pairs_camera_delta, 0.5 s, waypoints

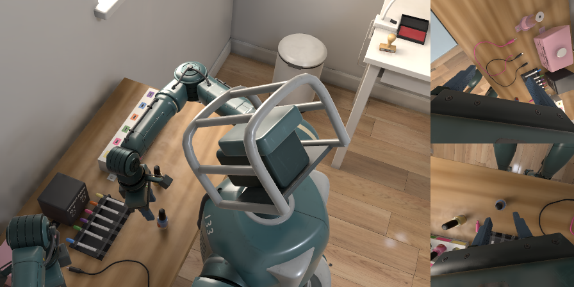R -170 168 1314, 20 61 77, 2 78 -62, 46. L -326 283 1022, -4 62 78, -42 -72 55, 110. Base. Camera 1234, 5 -62 -78

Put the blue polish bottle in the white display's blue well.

R: position x=+30 y=+18 z=+29 rotation rx=-0.5 ry=-11.2 rz=+9.1 grip=-17 | L: position x=+0 y=+0 z=+0 | base forward=+0 left=+0 turn_left=+0.0
